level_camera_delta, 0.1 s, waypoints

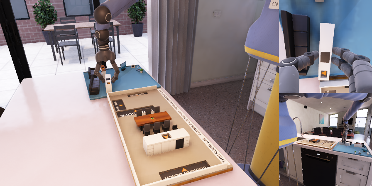R -200 455 1105, 2 100 0, 99 -2 16, 33, tips 0 -29 176, 15 27 178, -15 27 178. Base. Camera 515, -1 45 89, 100 3 0

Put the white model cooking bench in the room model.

R500500500500500500481t500512497i500491498m500491498 B500500500
